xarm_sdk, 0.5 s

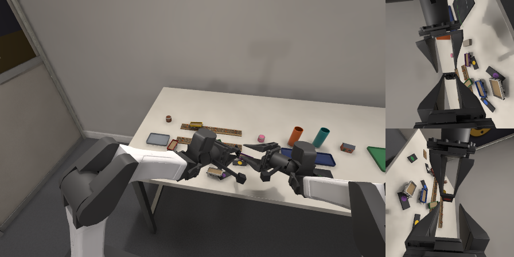R 544 -31 183, 49 85 -20, 43 -4 90, 44. L 526 -2 185, 80 -43 -41, -41 11 -91, 26. Camera 35 23 714, 72 20 -66, 27 -96 0
right.set_servo_cartesian([544.2, -31.2, 182.6, 102.5, -22.5, 144.9])
right.set_gripper_position(497)
left.set_servo_cartesian([525.8, -1.6, 185.3, -114.4, -5.3, -116.0])
left.set_gripper_position(293)

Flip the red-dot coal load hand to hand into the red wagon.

right.set_servo_cartesian([527.3, -65.8, 192.0, 102.2, -22.0, 144.2])
left.set_servo_cartesian([551.0, 72.2, 165.3, -122.7, 17.7, -121.7])
left.set_gripper_position(249)
